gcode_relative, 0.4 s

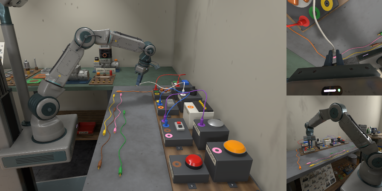R 558 223 106, -24 16 -96, -55 -84 -1, 10. Camera 365 -942 495, 17 91 -37, 98 -19 0

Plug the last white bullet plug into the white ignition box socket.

G91 G1 X4.1 Y-1.5 Z45.5 A-13.3 B-20.0 C11.7 S0.0
